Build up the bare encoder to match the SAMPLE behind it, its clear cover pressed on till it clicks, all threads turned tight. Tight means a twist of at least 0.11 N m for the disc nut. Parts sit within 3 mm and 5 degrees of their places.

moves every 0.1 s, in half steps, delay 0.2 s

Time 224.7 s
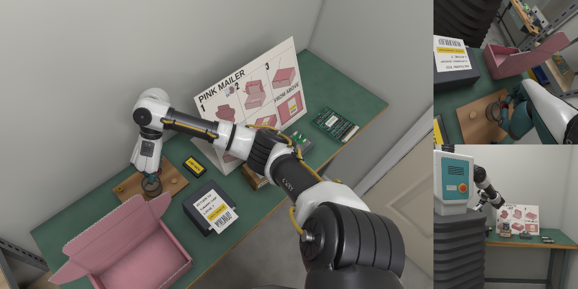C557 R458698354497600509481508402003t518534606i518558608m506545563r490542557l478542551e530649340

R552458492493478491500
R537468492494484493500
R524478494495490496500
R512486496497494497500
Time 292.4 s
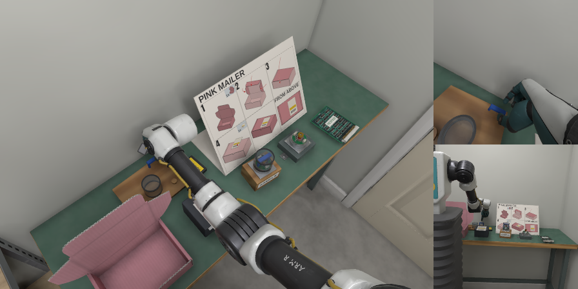C557 R449709377486598487435500576013t515527624i515566626m506544575r490540566l478539559e513656297

hold
R500502496
R500510496
R500520496502498501500
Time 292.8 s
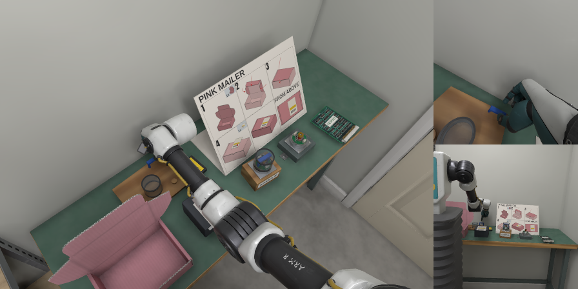C557 R448709377486598487434500575013t515527624i515566626m506544575r490540566l478539559e513655297

R500526496
R500528496
R500522496
R499514497
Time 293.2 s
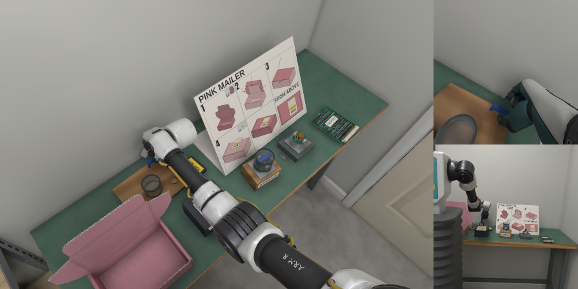C557 R448714377486598488434500575013t515527624i515566626m506544575r490540566l478539559e512655297

R499506497
R499500497
hold
hold
